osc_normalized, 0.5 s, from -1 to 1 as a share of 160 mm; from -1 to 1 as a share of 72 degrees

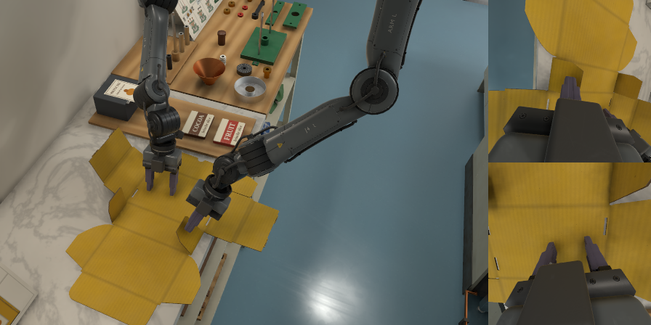R 487 -93 18, 29 12 -95, 39 -92 0, 56. L 555 70 57, 46 -25 -85, 21 -90 38, 0. Base. Camera 1053 524 1078, -56 -35 -75, -57 82 5

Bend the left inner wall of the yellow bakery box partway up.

[0.000, 0.000, 0.000, 0.000, 0.000, 0.000, -0.20, -0.065, 0.284, 0.103, 0.176, 0.042, 0.000, 0.99, 0.000, 0.000, 0.000]
